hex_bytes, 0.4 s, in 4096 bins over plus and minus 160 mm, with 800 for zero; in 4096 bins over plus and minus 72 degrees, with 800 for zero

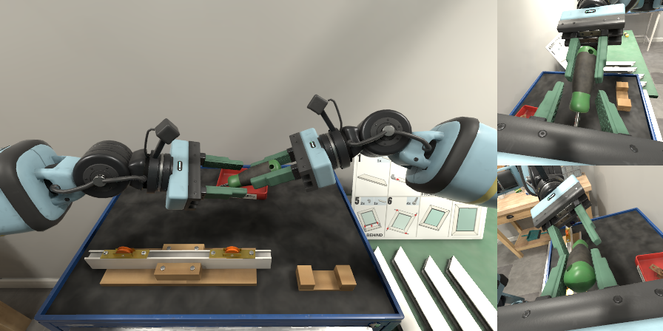R 18 264 313, -92 40 0, 1 1 100, 33. L -21 274 313, 92 31 24, 13 33 -93, 48. Base. Head 0 38. Camera 480, 0 61 79, 100 0 0

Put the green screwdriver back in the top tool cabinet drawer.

800800800800800800FCB801803800800800800FFF800800800800800
